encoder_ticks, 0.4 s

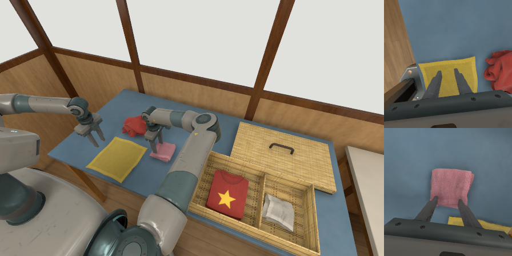R joints 91 6 -108 87 -88 72 -11, 587 63 818, 0 0 -100, -100 -3 0, 65. L joints 99 69 -108 130 86 -80 -29, 448 355 882, 0 0 -100, 100 0 0, 40. Torso joints 667. Base. Camera 63 -366 1658, 64 26 -72, 38 -93 1
3085,2114,819,3041,1045,2865,1925,65,3177,2830,815,3526,3025,1135,1719,40,667,0,0,2048

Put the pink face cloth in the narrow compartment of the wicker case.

3072,2109,808,3036,1027,2854,1930,65,3177,2830,815,3526,3025,1135,1719,40,667,0,0,2048
